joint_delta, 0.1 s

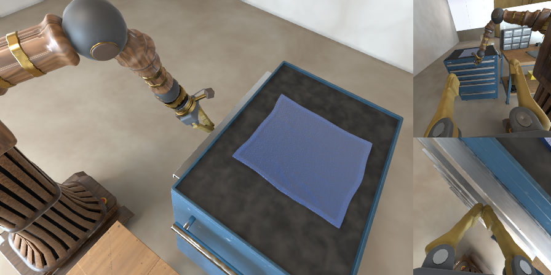R joints 114 31 6 89 61 37 135, 541 -502 59, 36 -52 -77, -82 -57 0, 0. L joints 139 43 21 113 50 -56 52, 429 108 366, 2 -100 -7, -99 -3 13, 100. Torso joints 480. Camera 112 -740 707, 50 28 -82, 58 -81 8

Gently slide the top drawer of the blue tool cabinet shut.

R497507495486505490484501 L499499501499501500500500
